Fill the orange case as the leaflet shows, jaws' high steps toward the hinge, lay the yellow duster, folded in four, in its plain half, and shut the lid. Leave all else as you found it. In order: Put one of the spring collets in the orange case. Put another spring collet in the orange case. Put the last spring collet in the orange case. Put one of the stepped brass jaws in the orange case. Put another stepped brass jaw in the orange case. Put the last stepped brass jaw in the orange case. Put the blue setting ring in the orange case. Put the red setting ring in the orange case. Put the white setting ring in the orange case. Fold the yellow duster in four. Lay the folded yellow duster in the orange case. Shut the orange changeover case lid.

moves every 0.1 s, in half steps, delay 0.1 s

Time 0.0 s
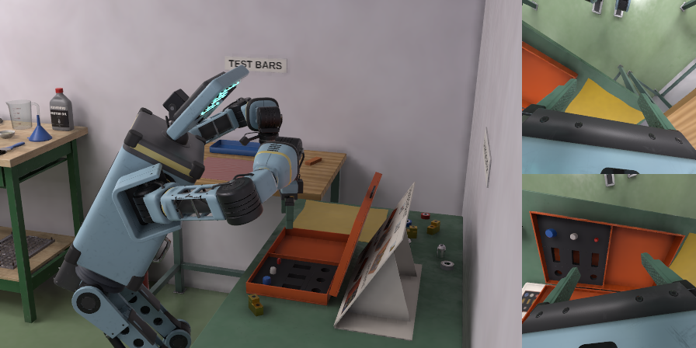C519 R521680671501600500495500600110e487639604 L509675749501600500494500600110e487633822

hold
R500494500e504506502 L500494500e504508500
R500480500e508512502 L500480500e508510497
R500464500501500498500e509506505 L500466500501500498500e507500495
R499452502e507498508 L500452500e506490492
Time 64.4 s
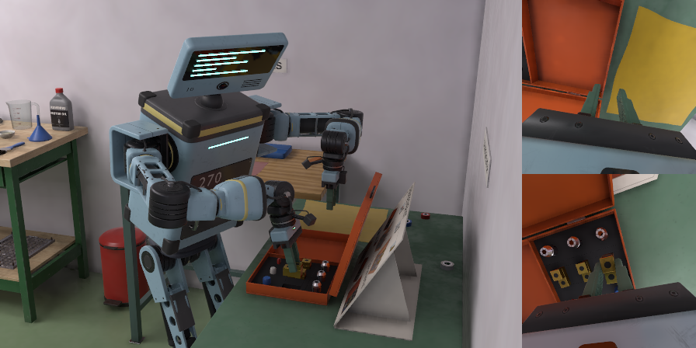C519 R525700627525597491467500406022e445640594 L559687713500600500531500595031e582636788

R499508502500498500500
R499498502
hold
hold
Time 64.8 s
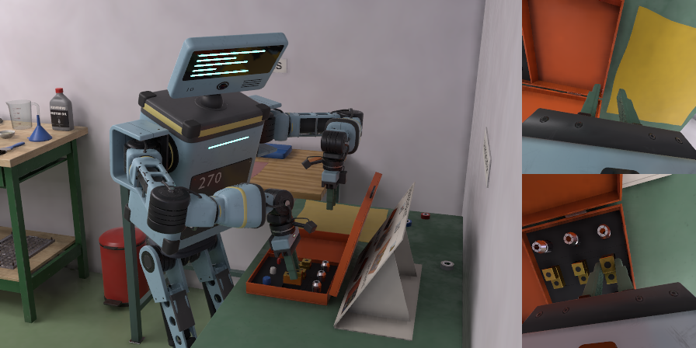C519 R525703627525597492469500405022e445640594 L559687713500600500531500595031e582636788

R500500500
R497504501
R495508502
R495508502
R496508500
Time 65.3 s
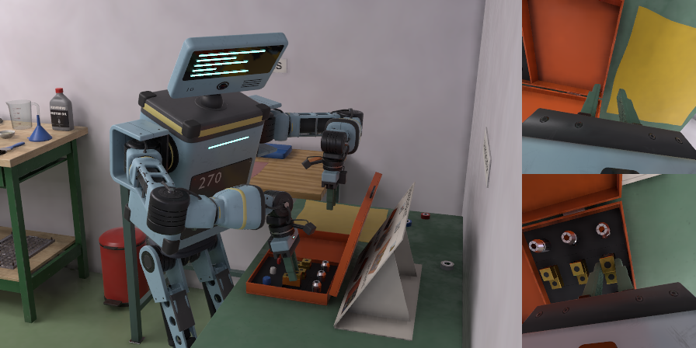C519 R524705627525597492469500405022e445641594 L559687713500600500531500595031e582636788

R497506501
R499506502
R500504500
R500504500e503496499
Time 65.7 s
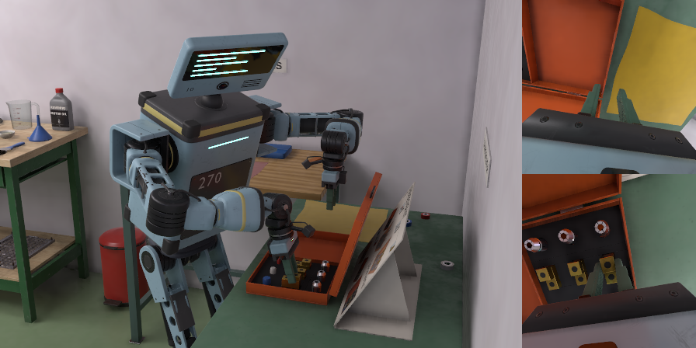C519 R524706627525596492469500405022e444642594 L559687713500600500531500595031e582636788

R500508500
R500498500500500500500
hold
hold
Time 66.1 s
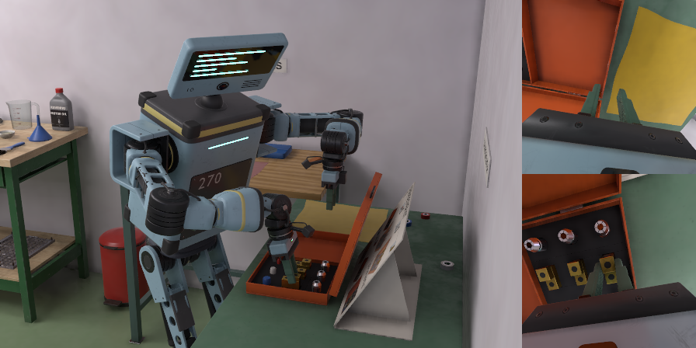C519 R524706627525596492469500405022e444641594 L559687713500600500531500595031e582636788

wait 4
R500500500
R501500498499502502500
hold
R499500502
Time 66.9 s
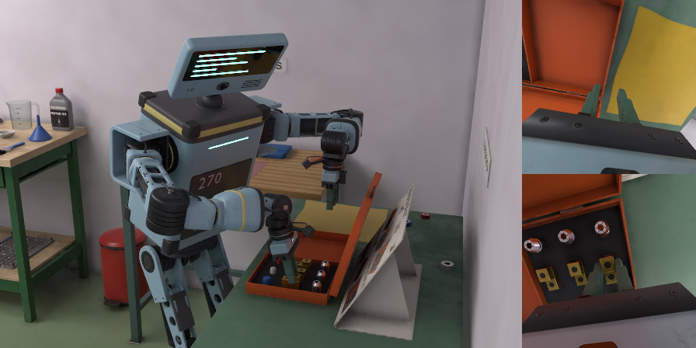C519 R524706627524597492468500405022e445641594 L559687713500600500531500595031e582636788

hold
R496498500
R496498498
R499500497
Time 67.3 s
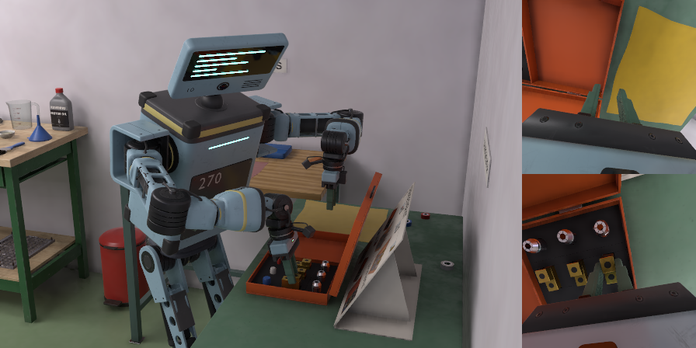C519 R524706627525596491468500405022e445641594 L559687713500600500531500595031e582636788

R501500498
R502498501
R502498501
R500500500
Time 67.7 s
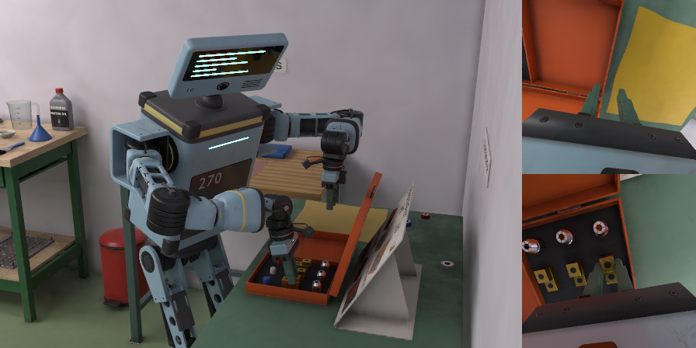C519 R524706627524597492468500405022e445642594 L559687713500600500531500595031e582636788

R498504499
R497506501
R499508502
R500508500
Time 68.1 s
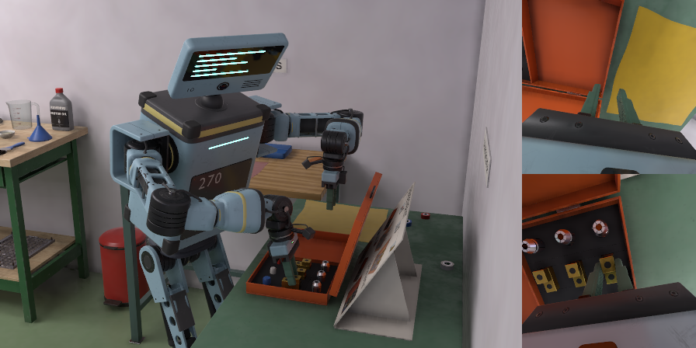C519 R524708627524597491468500405022e445642594 L559687713500600500531500595031e582636788

R500508500
R500508500
R500506500
hold
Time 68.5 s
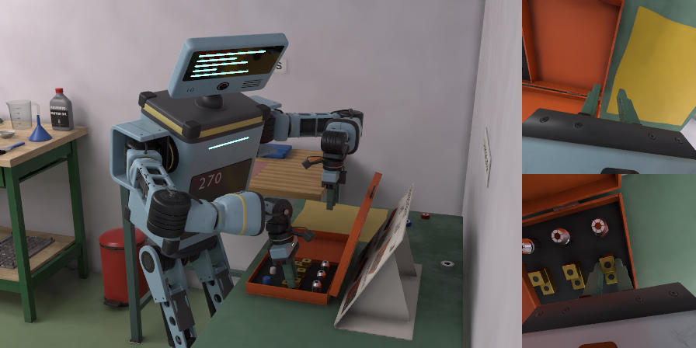C519 R524710627524597491468500405022e445643594 L559687713500600500531500595031e582636788

hold
R500498500
hold
hold
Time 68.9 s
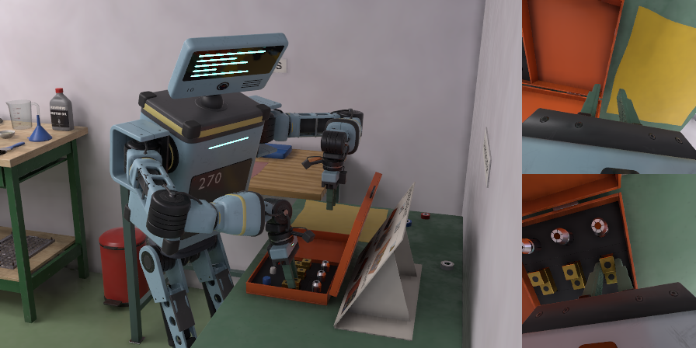C519 R524710627524597492468500405022e445643594 L559687713500600500531500595031e582636788

hold
R500500500500500500510
R500500500500500500509
hold
hold
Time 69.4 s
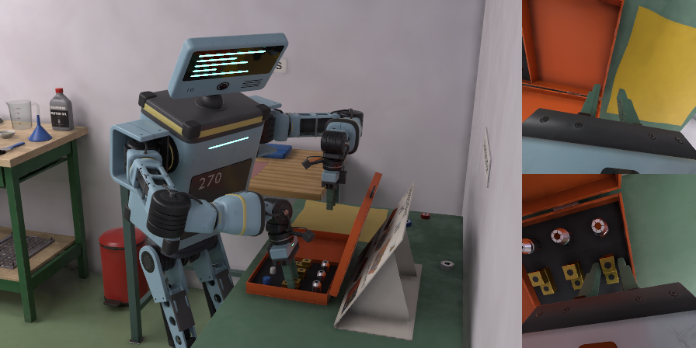C519 R524710627524597492468500405031e445643594 L559687713500600500531500595031e582636788

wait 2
R500474500 L521504520499490497500
R495450497500502500500 L545508543498478495511
R471450483501514503500 L568510564499466493500
R440468467504528506500 L584514572499460493516
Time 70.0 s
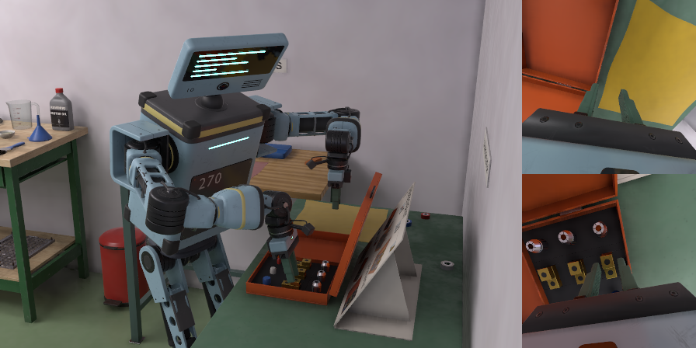C519 R521702625523597491464500407031e442639593 L568689722503600499517500599042e578636799

R408476446506540510500 L597516565500456496500
R390476435505550512500 L604518555500454500511
R382476431508554511500e388478486 L609520547499454502500
R380478432510554512500 L611522543500452504500
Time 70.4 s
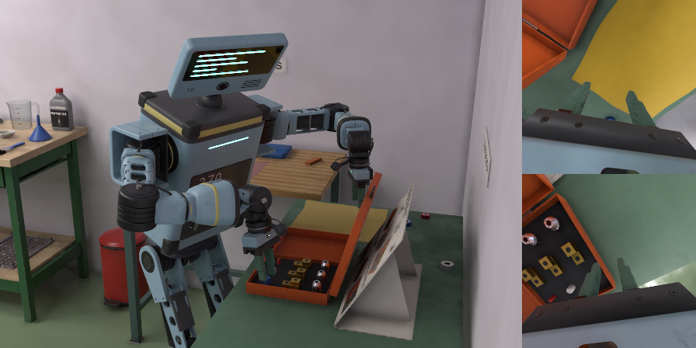C519 R499696613513599489434501425031e421636589 L591693735504600500483500598064e572635810

R380476432511554510500 L612522539498452504500
R382476433511554510500 L612524535499454502500
R383474434512554508500 L612526532499454502500
R388474438512552506500 L606526529499456502500
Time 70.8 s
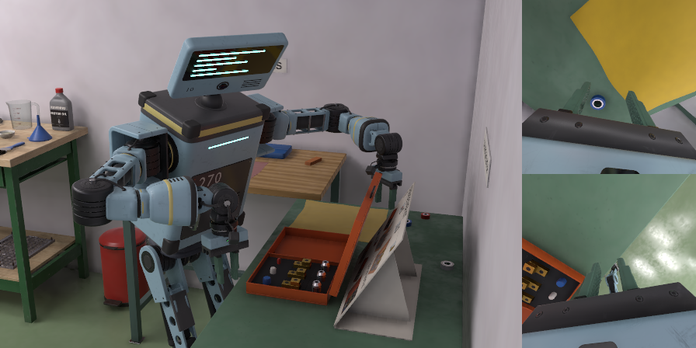C519 R473691598504600494410501457031e395633591 L615698743500600500449500586064e573636808

R407480448511542505500 L587524524500464500500e517504471
R432484461507532504500 L563520517500474500500
R463492479504518502500 L535510507
L511504501499496497500
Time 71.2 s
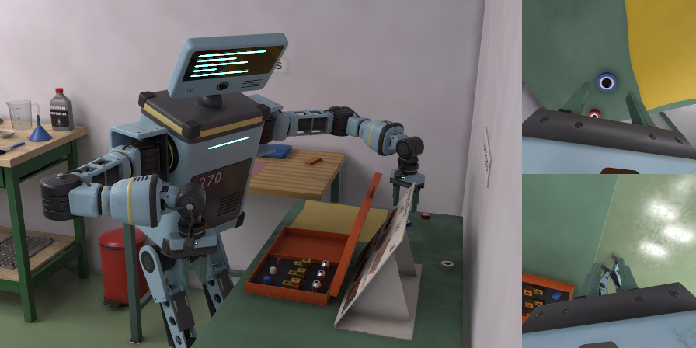C519 R457687590501600500402501480031e380633597 L629702747499600500433499574064e576637803

R498500499
R500500500 L498500499500500500500
hold
hold
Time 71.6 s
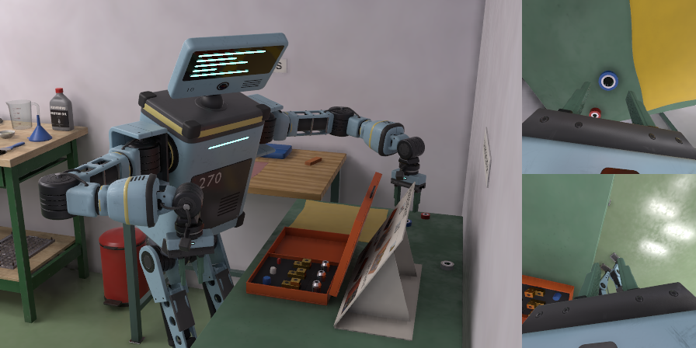C519 R457688590501600500402501480031e380633597 L629702747500600500433500574064e576637803

hold
hold
L501528498
L503554499
L502564501
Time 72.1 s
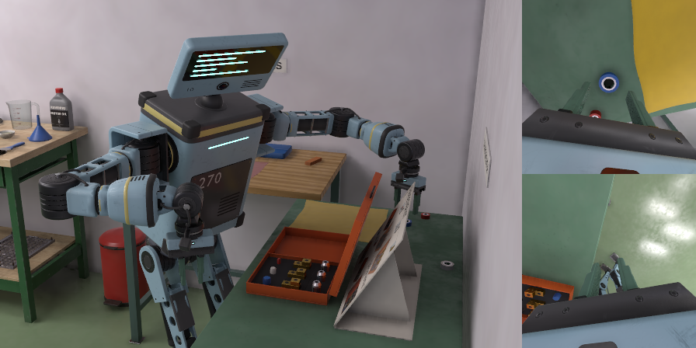C519 R457688590501600500402501480031e380633596 L629708747500600500433500574064e576639802

L502556501
L500534500
hold
L500500500
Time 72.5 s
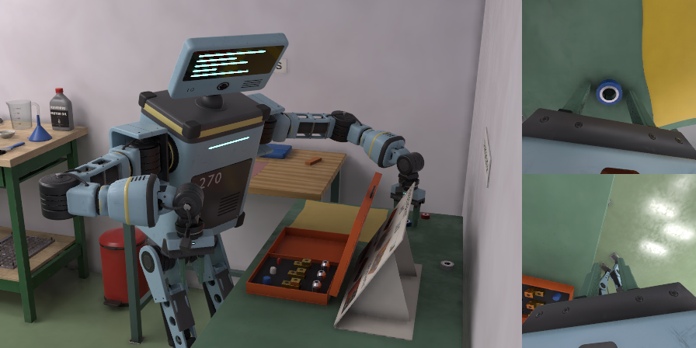C519 R457687590501600500402501480031e381633596 L629716747500600500433500574064e577641801

hold
L499500502500500500470
hold
L500500500
hold
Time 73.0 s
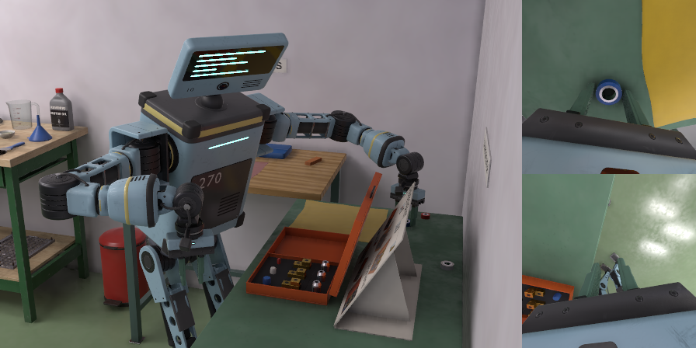C519 R457688590501600500402501480031e381633596 L629716747500600500433500574044e577641801

hold
hold
L487474495501504498500
L467448490501510498500
L432440479502520496500
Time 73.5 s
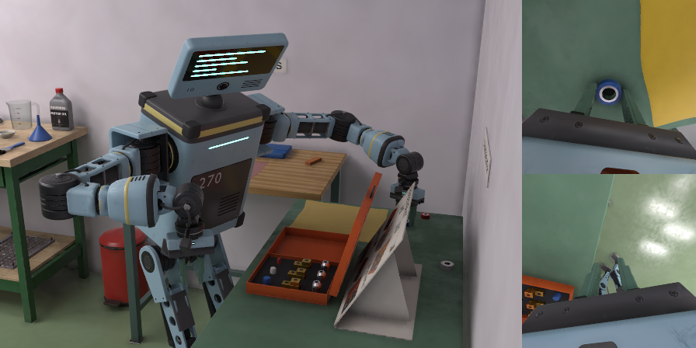C519 R457688590501600500402501480031e381633596 L627712746501600500435500576043e576639803

L401448470502530496500
L387456467504536497500
L384462463504536497500
L381468460504536497500
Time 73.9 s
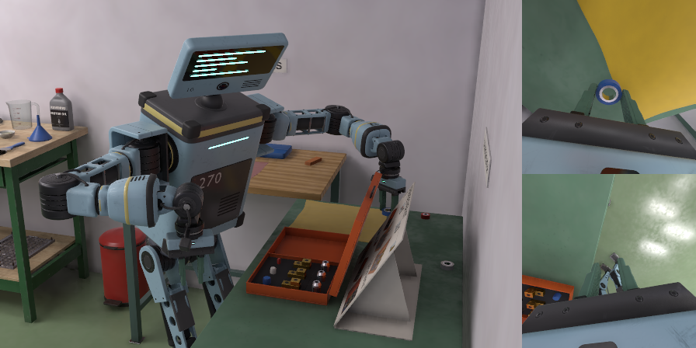C519 R457687590501600500402501480031e380633596 L606701740504600502454501589043e572636810

L381474455502536496500e505492489
L384482445502538496500
L389486436501538498500
L394492426500538500500
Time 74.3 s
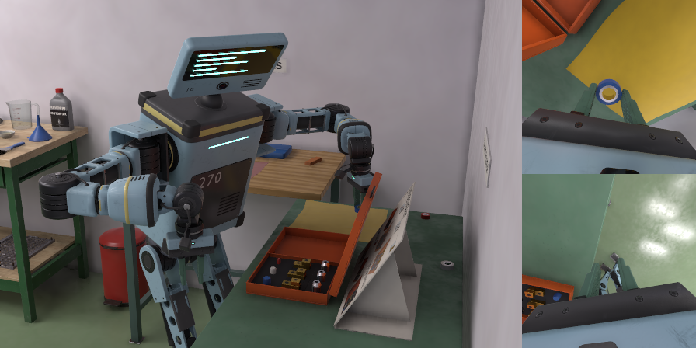C519 R457687590501600500402501480031e381632596 L581696729508600501480500598043e575636804

L401494416500538500500
L408498408501536503500e543514380
L415498403500534504500e535510370
L419498398500532504500e523512362
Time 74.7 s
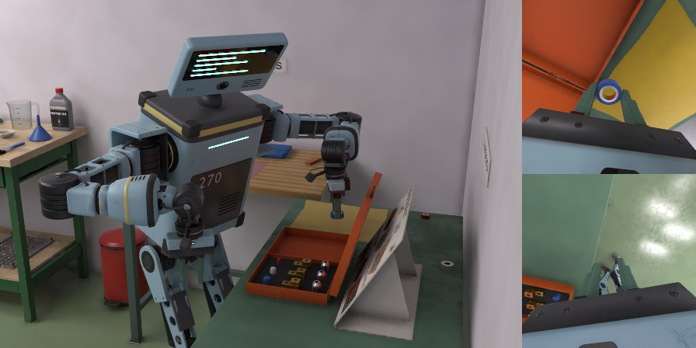C519 R457688590501600500402501480031e381633596 L560695711508600499507500600043e584640780

L420500396500532504500e511514360
L420502396500532504500e498514360
L423502396500530504500e484512364
L426504395500530504500e473508367
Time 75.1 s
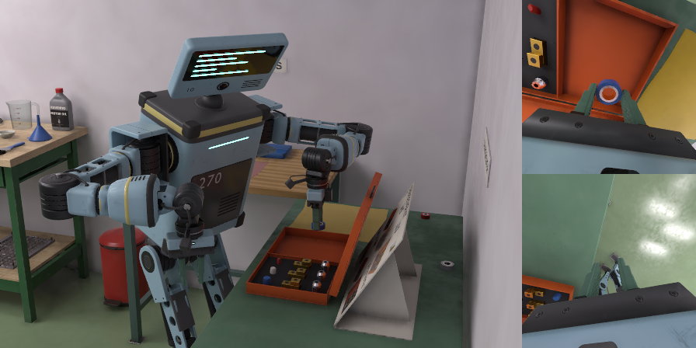C519 R457688590501600500402501480031e381633596 L542695688504600499531500595043e584643749

L426504395501532503500
L427506393499530502500
R500498500500500500500 L428506391498530504500
L429510392500530504500
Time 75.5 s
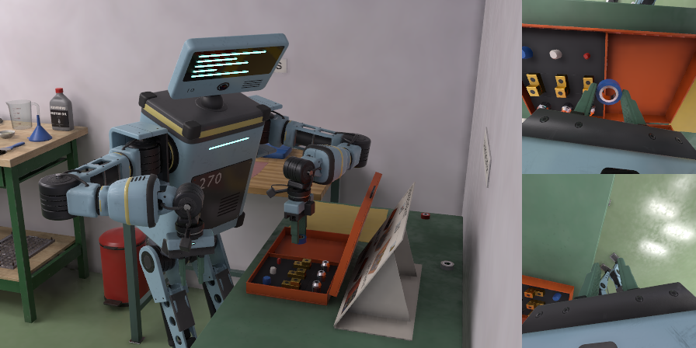C519 R457687590501600500402501480031e381633596 L526697665502600499551500586043e573645722

L429510392499528502500e427498400
L431512393499528502500e419496407
L436516400499526502500e416502419
L452530426499520502500e433512446
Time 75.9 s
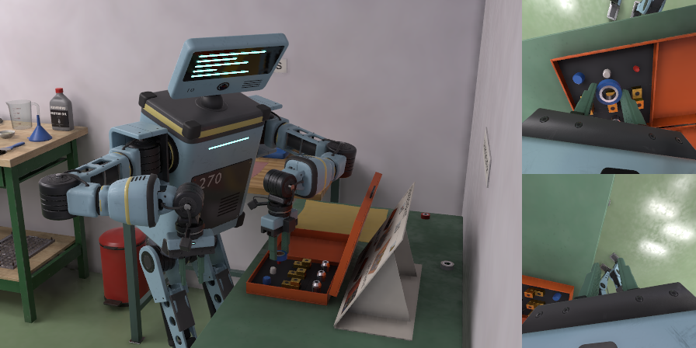C519 R457687590500600500402500480031e381633596 L510699642500600500569500573043e556645701

L474538455499512502500
L492526480
hold
L504502500498500499500
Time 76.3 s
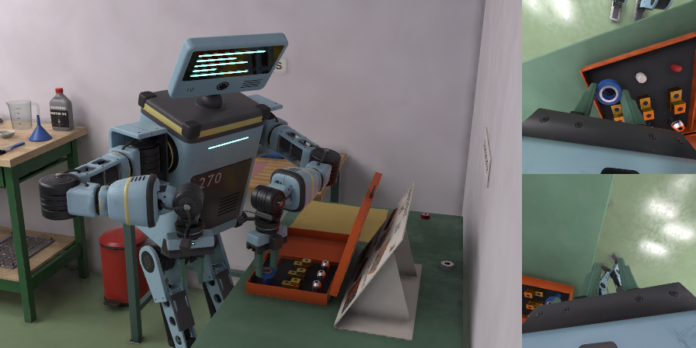C519 R457688590500600500402500480031e381633596 L505705633499600500574501567043e550647697

L502500501
hold
hold
hold
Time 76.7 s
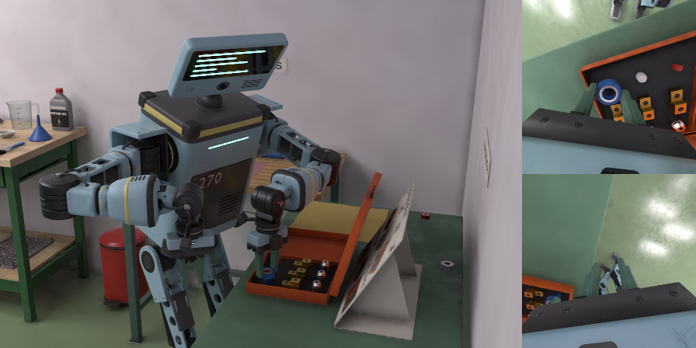C519 R457687590501600500402500480031e381632596 L505705633500600499574501567043e550647697

L500502500
L497506501
L497508501
L498510499
L500510500
